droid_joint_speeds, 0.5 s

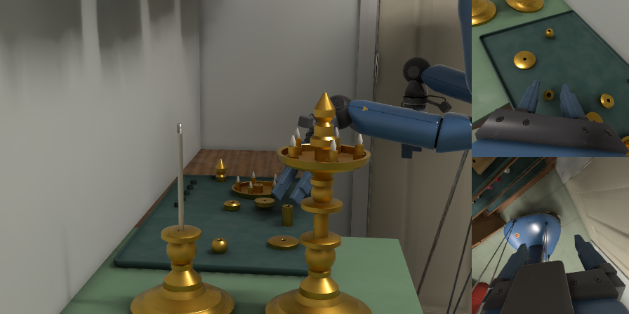R joints 0 -26 132 0 -106 0, 272 -215 843, 0 0 -100, 0 -100 0, 94. L joints 8 -18 116 -41 -78 -114, 370 398 853, 22 67 -71, 95 -31 0, 42. Torso joints 693. Base. Camera -180 1589 1230, 48 -85 -22, -87 -49 0

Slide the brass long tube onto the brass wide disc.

[0.00, 0.00, 0.00, 0.00, 0.00, 0.00, 0.00, -0.01, 0.00, -0.18, -0.03, 0.13, 0.13, 0.55, 0.000, 0.000, 0.000, 0.000]
